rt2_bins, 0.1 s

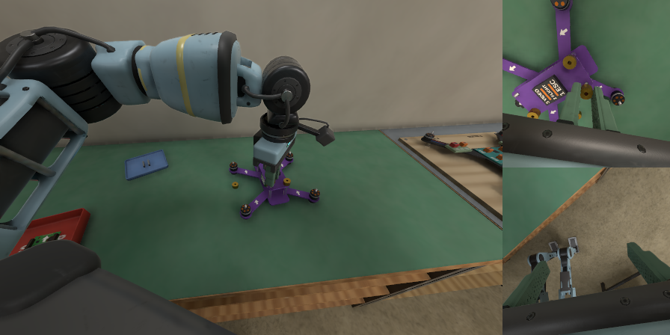R 366 -339 205, 0 0 -100, 0 -100 0, 110. L 492 69 94, -1 0 -100, -98 18 1, 17. Base. Head 19 44. Camera 216 27 389, 68 24 -69, 33 -95 0

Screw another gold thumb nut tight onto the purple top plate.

0 128 128 128 128 128 128 0 128 128 126 128 128 128 226 128 128 128 128 128
